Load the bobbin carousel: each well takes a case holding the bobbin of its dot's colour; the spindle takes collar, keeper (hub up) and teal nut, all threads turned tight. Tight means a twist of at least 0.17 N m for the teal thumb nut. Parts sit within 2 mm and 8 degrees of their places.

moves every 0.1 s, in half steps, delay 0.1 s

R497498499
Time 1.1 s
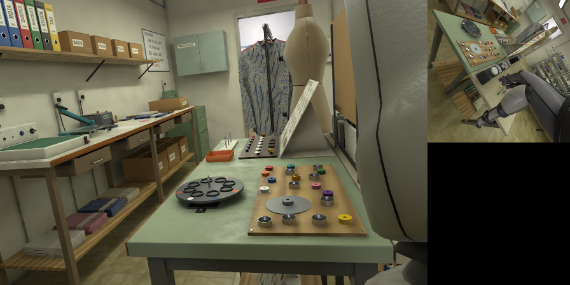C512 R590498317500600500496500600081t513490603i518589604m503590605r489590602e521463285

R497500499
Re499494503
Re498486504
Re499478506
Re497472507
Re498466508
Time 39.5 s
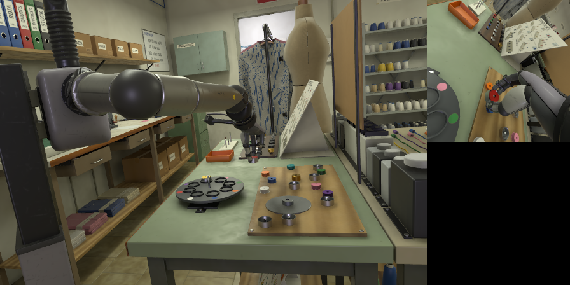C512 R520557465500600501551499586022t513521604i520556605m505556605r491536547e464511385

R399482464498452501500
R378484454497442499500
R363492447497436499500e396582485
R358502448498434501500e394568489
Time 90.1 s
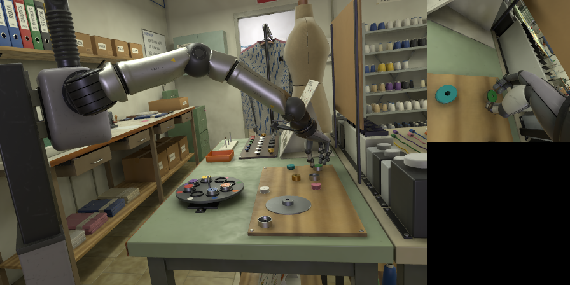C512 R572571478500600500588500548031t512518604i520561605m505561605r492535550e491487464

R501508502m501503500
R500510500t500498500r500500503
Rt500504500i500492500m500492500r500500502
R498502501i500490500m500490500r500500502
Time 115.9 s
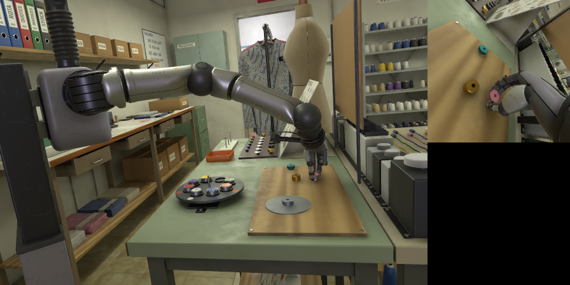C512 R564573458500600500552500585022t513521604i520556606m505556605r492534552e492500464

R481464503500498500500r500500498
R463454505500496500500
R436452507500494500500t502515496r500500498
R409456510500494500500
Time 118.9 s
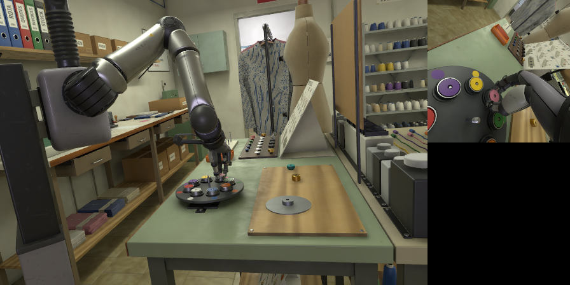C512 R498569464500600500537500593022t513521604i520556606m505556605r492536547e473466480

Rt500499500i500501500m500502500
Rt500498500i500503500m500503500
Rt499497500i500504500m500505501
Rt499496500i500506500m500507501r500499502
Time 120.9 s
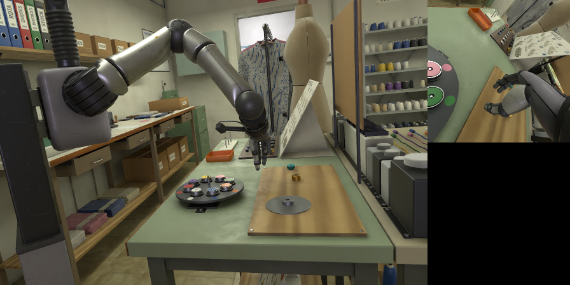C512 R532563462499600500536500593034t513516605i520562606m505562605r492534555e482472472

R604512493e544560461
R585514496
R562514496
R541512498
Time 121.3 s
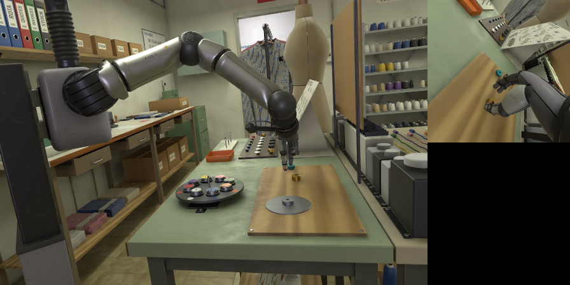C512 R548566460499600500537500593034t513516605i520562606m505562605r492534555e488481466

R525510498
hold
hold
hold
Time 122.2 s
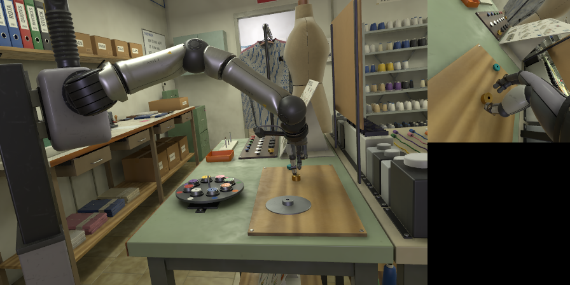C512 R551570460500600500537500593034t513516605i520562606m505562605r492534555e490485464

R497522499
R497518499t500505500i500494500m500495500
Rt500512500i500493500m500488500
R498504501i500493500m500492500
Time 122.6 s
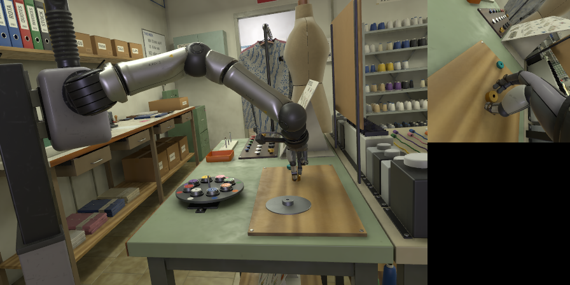C512 R551573460500600500537500593024t513521605i520558606m505557606r492534555e491487463

Rt500505500i500493500m500494500
Rt500502499i500497499m500497499
Rt501508497i499495498m500495497r500500499
Rt501514496i499494498m500493497r500500497
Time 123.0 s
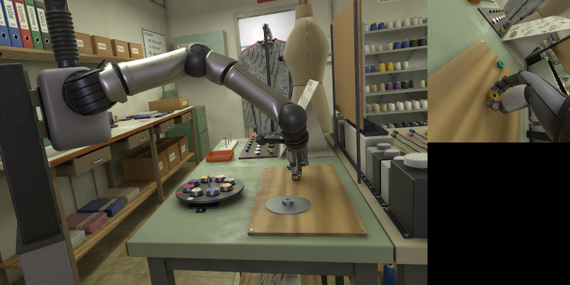C512 R551574460500600500537500593017t513523605i520554605m505553605r492534555e491488463

Rt501516495i499494498
R498496501i499493498m500493498
R498486501r500500498
R494472502500498500500r500500498
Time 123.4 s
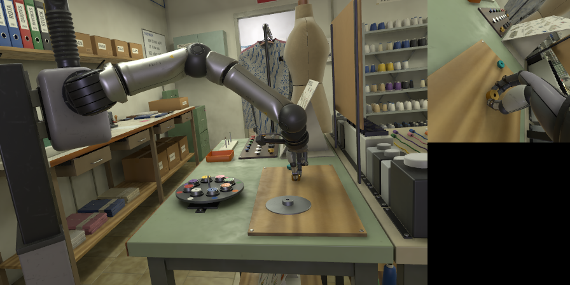C512 R552573460500600500537500593016t513525604i521554605m506553606r492534552e491487463

R480456498500496500500i498492498m499492497r500500498e487466513
R460442497500494500500e480450520
R428438491500492500500t502514496r500500498e469432526
R400438488500488500500e458420531
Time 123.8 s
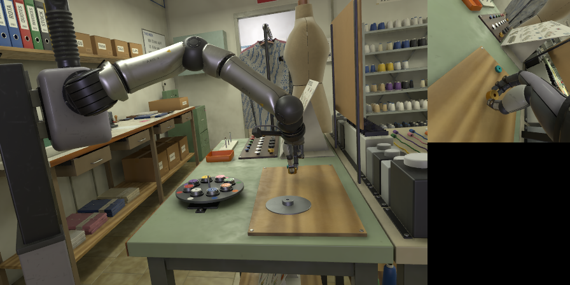C512 R548567460500600500535500594016t513525604i520554606m505553606r492534550e489483465

R369444484500486500500t502516495r500501498e449416532
R346452481500484500500t501517494i499491497m500492496e442418532
R331462479501484502500e441424530
R328472479499484503500r500501499e444436524
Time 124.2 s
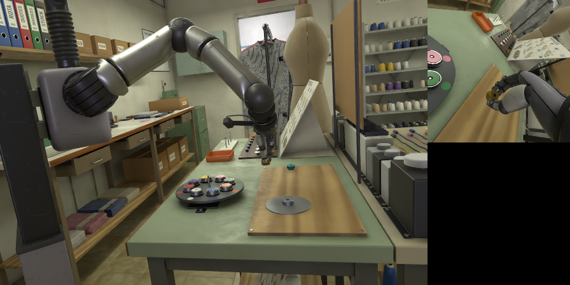C512 R527558457501600500528500596015t513525604i520554606m505552605r492535548e482469470

R338484479499484503500e454450517
R354496483499484503500e465466512
R378504487501484502500e479480508
R402510491501486502500
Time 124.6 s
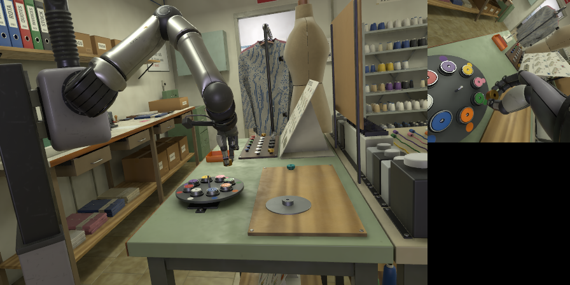C512 R499556454500600500518500598015t513525604i520554605m505552605r492536547e473459474

R429512493500488500500
R453514497498490501500
R473510498498492501500
hold
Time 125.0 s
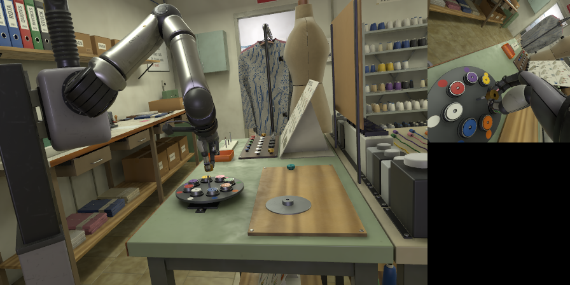C512 R490558453500600500513500599015t513525604i520554605m505552605r492536547e472459474

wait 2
R498498501
hold
R500502500
R501510502
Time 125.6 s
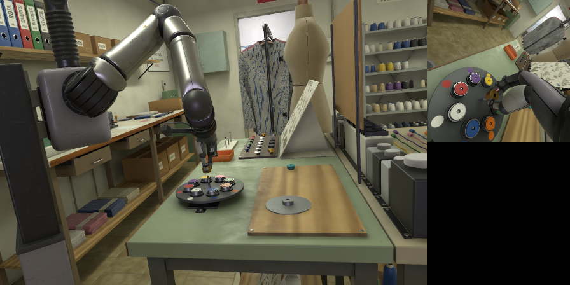C512 R490559453500600500511500599015t513525604i520554605m505552605r492536547e473459474

R501516502
R499516503
R498512501
hold
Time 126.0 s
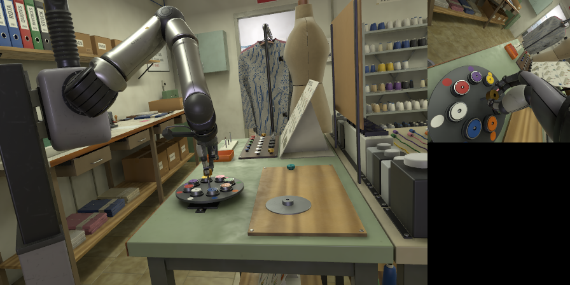C512 R490561453500600500511500599015t513525604i520554605m505552605r492536547e474461473

hold
hold
hold
R498512501
R498524501
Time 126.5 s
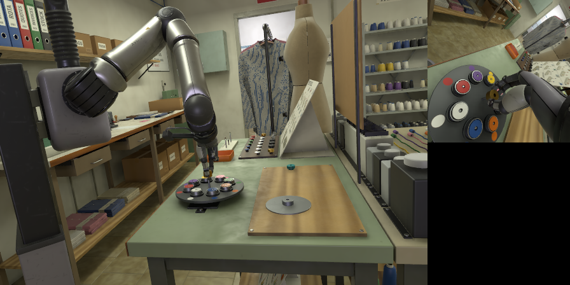C512 R490562453500600500511500599015t513525604i520554605m505552605r492536547e475461473

R498532501e521528496
R498534501e522536505
R498530501e516548525
R498524501t500513496i499493498m500494498e510556539
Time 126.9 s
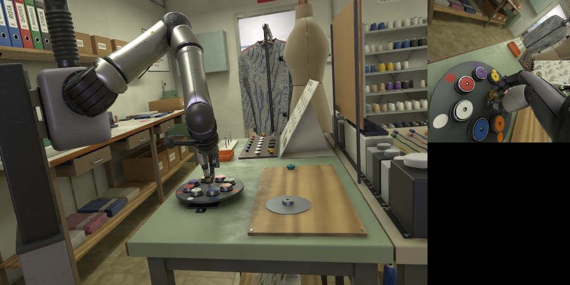C512 R490567453500600500511500599015t513525604i520554605m505552605r492536547e478465473

Rt500504499i500498499m500498499e503544534
Rt500499500i500501500m500501500
Rt500498500i500502500m500502500
Rt500497500i500503500m500503500
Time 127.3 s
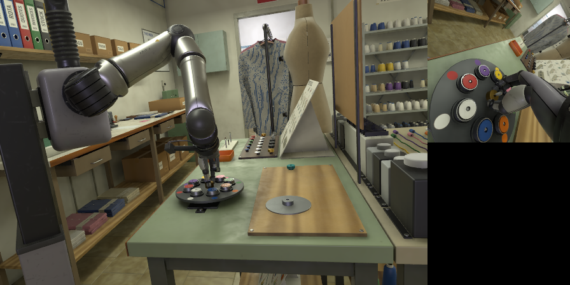C512 R490570453500600500511500599018t512523604i520555605m505554605r492536547e479472478

Rt500496500i500504500m500504500
Rt500494500i500507500m500508500r500499504
hold
Rr500499505
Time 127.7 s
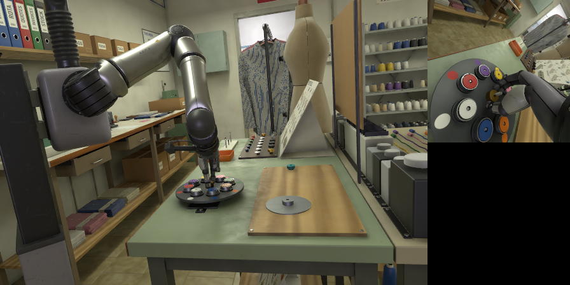C512 R490570453500600500511500599029t512518604i520561605m505560605r492535549e479472478

Rr500499504
Rt500499500m500501500r500499504
R498488501
R498474501
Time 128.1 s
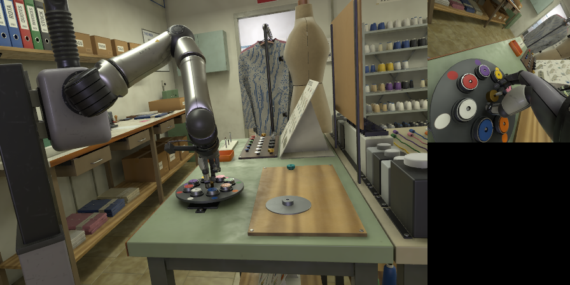C512 R490569453500600500511500599034t512516604i520563605m505563605r492534555e479472478

R507454496500506500500
R519440488500510500500e480464498
R545436469500516500500e492470484
R569444449500520500500e510482468
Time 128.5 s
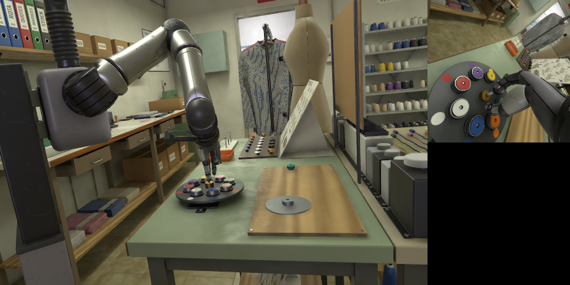C512 R493561451500600500516500599034t512516604i520563605m505563605r492534555e476467478

R599462428500522500500e534500445
R619482415500524500500e551520427
R630504406500524500500e561538417
R632518405499526498500e559550410
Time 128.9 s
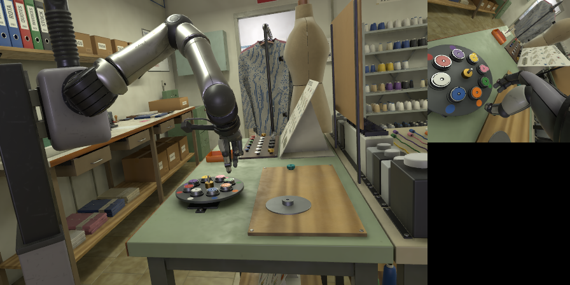C512 R508557440499600500527500596034t512516604i520563605m505563605r492534555e480467471

R620530412499526498500e553556415
R606536424499526498500e544558420
R586538438499526498500e534554434
R567538453499524498500e525548446
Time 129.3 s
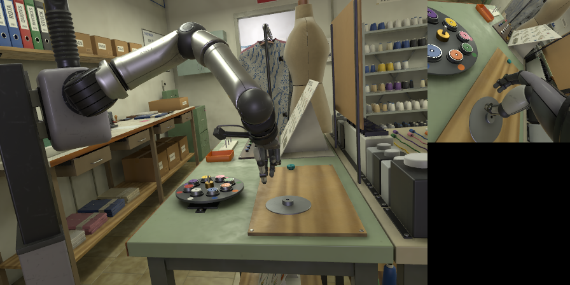C512 R529562424499600500542500591034t512516604i520563605m505563605r492534555e490478454

R545532467499522498500e515534464
R529524479499518498500e509524477
R514512489501512497500
R505506497
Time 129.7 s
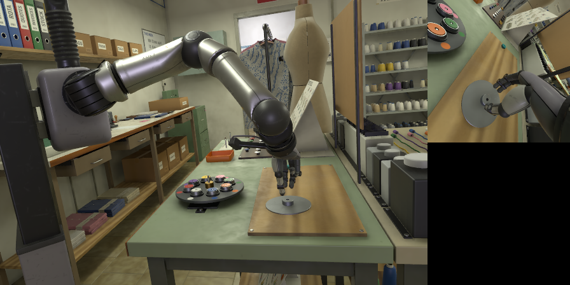C512 R536567419499600500551500586034t512516604i520563605m505563605r492534555e493483449

hold
hold
hold
R498508501
R498518501
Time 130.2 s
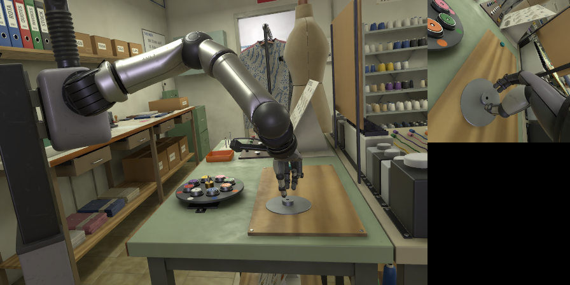C512 R536567419500600501552500585034t512516604i520563605m505563605r492534555e493483448

R498526501
R498528501
R497524502
R497518502t500504500i500495500m500495500
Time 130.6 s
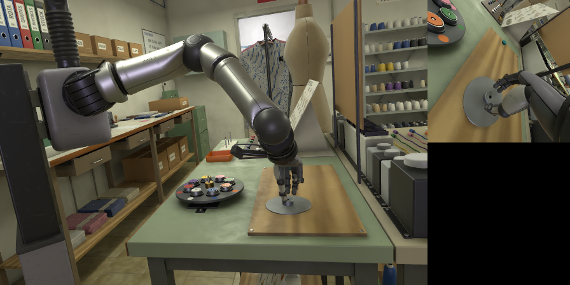C512 R536571419500600501552500585034t512516604i520563605m505563605r492534555e493485447

R498510501t500512500i500487500m500488500
R498504501m500488500
Rt501507499i499496499m500497499
Rt502515495i498495497m500494496r500500498
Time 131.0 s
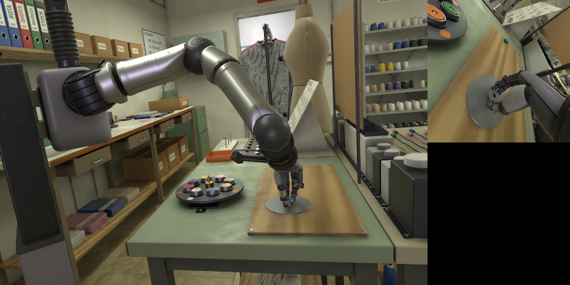C512 R536574419500600501552499585019t512522605i521554606m505555606r492534555e494486447

Rt503525490i498490496m500490494
R498496501t503525489i498488495m499488494r500500497
R498486501t503525489i498486495m499486494
R497474502t502524490r500500498
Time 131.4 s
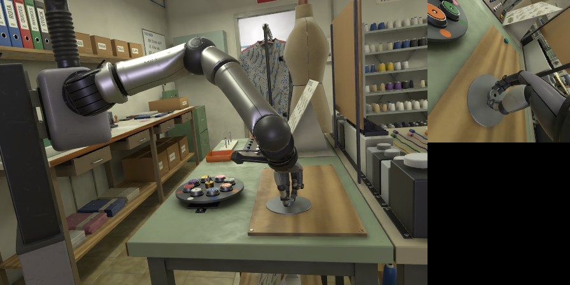C512 R536574419500600501552500585017t513526604i520555605m505556605r492534553e494486447

R486458509500496500500r500500498e493476519
R472446520500490500500r500500498
R448440538500484500500
R425440554500480500500r500500498
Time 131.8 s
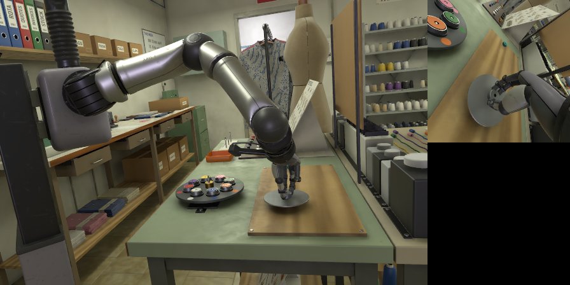C512 R534568420500600500550500586017t512525604i521554605m504555605r492534550e493483449

R400444570500478500500e460438575
R383452581500476500500e452440585
R371462588500474500500r500501499e444446587
R368472591498474501500e439450583
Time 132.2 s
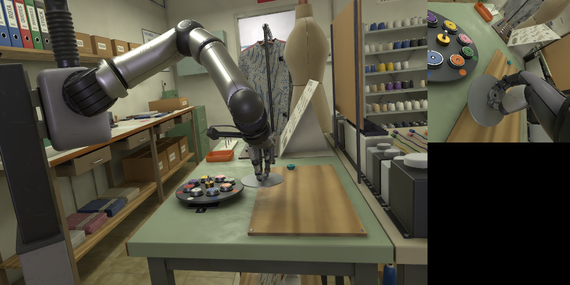C512 R518559432501600500538500592017t512525604i521554605m504555605r492534548e484470464

R375484586501474502500e441460575
R387494579501474502500e446474567
R406502564501474502500r499501499
R424508553499476503500
